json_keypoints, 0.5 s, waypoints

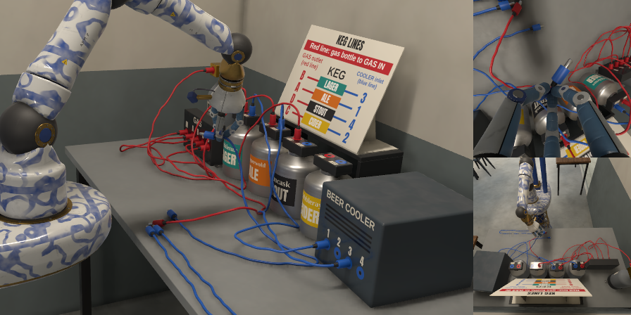R 561 147 1008, 7 35 -93, 66 69 31, 3, tips 0 -13 148, 3 5 147, -8 5 146. Base. Camera -122 -1206 1478, 45 83 -33, 89 -46 6
{"arm": {"points": [551.8, 104.4, 1119.8, 553.3, 139.0, 1004.3, 568.2, 154.6, 1011.4], "thumb": [0.0, -12.7, 148.0], "index": [3.3, 5.0, 146.6], "middle": [-8.0, 4.8, 146.2]}, "base": [0.0, 0.0, 0.000]}

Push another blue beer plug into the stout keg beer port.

{"arm": {"points": [569.4, 93.7, 1187.2, 632.2, 112.4, 1086.2, 634.4, 131.1, 1092.9], "thumb": [0.0, -0.1, 142.0], "index": [-7.1, -4.3, 139.6], "middle": [2.4, -1.1, 139.8]}, "base": [0.0, -0.2, 0.000]}
